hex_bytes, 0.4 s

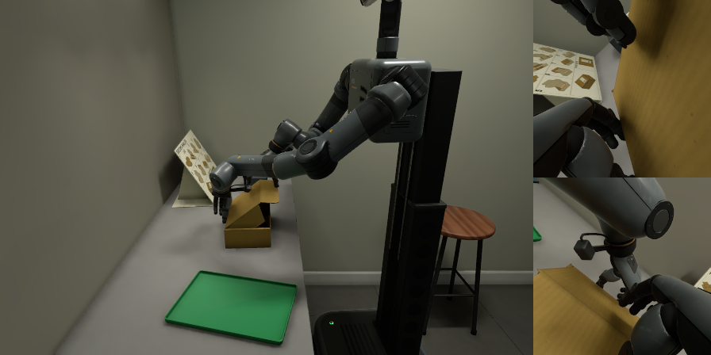R -27 461 1162, 3 100 0, -100 3 -2, 88, tips 17 -6 124, 28 98 125, 6 99 125, -17 99 121. L -174 576 1141, -12 99 -3, 13 -1 -99, 46, tips 17 -16 124, 26 -78 125, 6 -78 125, -15 -79 121. Base. Camera 1462, -1 35 94, 100 2 0

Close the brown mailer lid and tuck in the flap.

8028DBA1B6DA7F680016C8008008008008008008008008008008008008008008008008008008377FC812800800800800800800800800800800800800800
